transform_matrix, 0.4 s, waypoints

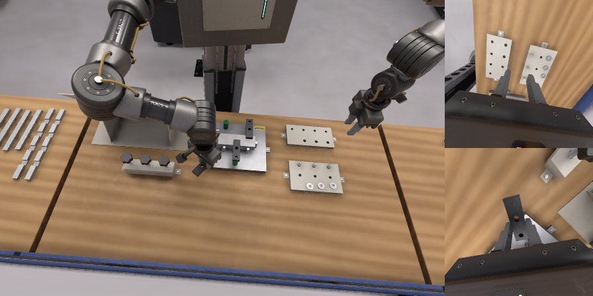R 452 -136 92, 1 0 -100, -73 -68 0, 28. L 431 359 227, 0 0 -100, 98 -18 0, 34. Base. Camera 811 -139 857, -47 8 -88, 11 99 3
right matrix: 0.683 -0.730 0.006 0.452 -0.730 -0.683 0.001 -0.136 0.003 -0.005 -1.000 0.092; gripper: 0.028
left matrix: 0.184 0.983 0.000 0.431 0.983 -0.184 -0.003 0.359 -0.003 0.000 -1.000 0.227; gripper: 0.034
base: 0.000 0.000 0.000

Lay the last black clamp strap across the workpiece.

right matrix: 0.956 -0.294 0.000 0.346 -0.294 -0.956 -0.002 -0.061 0.001 0.002 -1.000 0.110; gripper: 0.000
left matrix: 0.184 0.983 -0.001 0.430 0.983 -0.184 -0.005 0.359 -0.005 0.000 -1.000 0.227
